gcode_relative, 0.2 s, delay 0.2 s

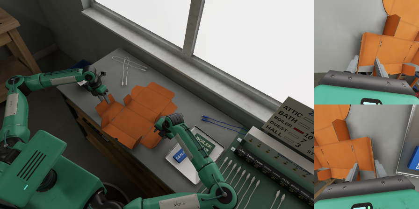R 544 -203 881, 3 34 -94, -9 -94 -34, 50. L 580 199 883, -3 -34 -94, -9 -94 34, 50. Base. Camera 46 -413 1888, 54 26 -80, 47 -88 4

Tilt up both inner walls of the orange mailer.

T1 G91 G1 X0.8 Y11.4 Z-22.7 A0.4 B0.1 C0.0 S49.8
T2 G91 G1 X-1.5 Y-11.6 Z-22.0 A-0.4 B0.1 C0.0 S50.0
